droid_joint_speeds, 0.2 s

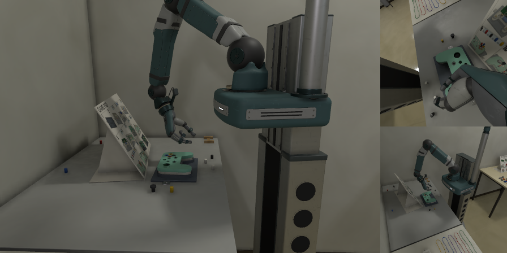R joints 45 47 118 49 -68, 215 -190 891, -85 6 -53, 45 59 -67, 11, tips 15 29 124, 15 65 125, 6 44 75. Torso joints 717. Base. Camera 312 833 1178, -9 -97 -23, -100 9 -1

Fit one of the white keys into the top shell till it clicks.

[0.01, -0.02, 0.12, -0.07, -1.12, 0.89, 0.000, 0.000, 0.000, 0.000, 0.000, 0.000, 0.000, 0.000, 0.000, 0.000, 0.000, 0.000, 0.00]
